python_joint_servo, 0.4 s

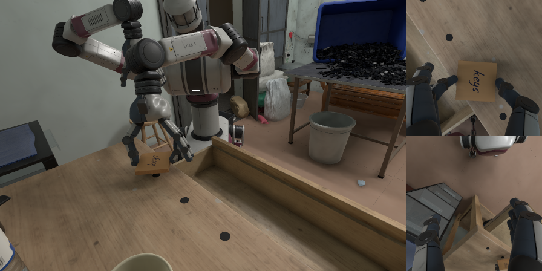R joints 169 44 90 118 131 101 168, 486 -162 1017, 0 0 -100, 0 100 0, 126, tips 0 -75 145, 23 74 147, 0 74 147, -23 74 147. L joints 154 -11 54 38 -60 -73 139, 856 -24 927, 40 5 -92, 12 -99 -1, 71, tips 0 50 145, 23 -81 144, 0 -39 146, -23 -81 144. Torso joints 17. Camera 1302 159 1219, -88 -13 -47, -10 99 -8
right.servo_j([2.957, 0.766, 1.573, 2.053, 2.293, 1.765, 2.932])
right.gripper.move(0.126)
right.move_thumb(0.000, -0.075, 0.145)
right.move_index(0.023, 0.074, 0.147)
right.move_middle(0.000, 0.074, 0.147)
right.move_ring(-0.023, 0.074, 0.147)
left.servo_j([2.685, -0.192, 0.945, 0.668, -1.054, -1.279, 2.434])
left.gripper.move(0.071)
left.move_thumb(0.000, 0.050, 0.145)
left.move_index(0.023, -0.081, 0.144)
left.move_middle(0.000, -0.039, 0.146)
left.move_ring(-0.023, -0.081, 0.144)
torso.move(0.017)

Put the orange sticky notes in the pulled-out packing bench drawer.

right.servo_j([2.955, 0.766, 1.572, 2.053, 2.292, 1.764, 2.931])
left.servo_j([2.709, -0.198, 0.950, 0.650, -1.035, -1.311, 2.418])
left.gripper.move(0.056)
left.move_thumb(0.000, 0.038, 0.145)
left.move_index(0.023, -0.078, 0.145)
left.move_middle(0.000, -0.025, 0.145)
left.move_ring(-0.023, -0.078, 0.145)
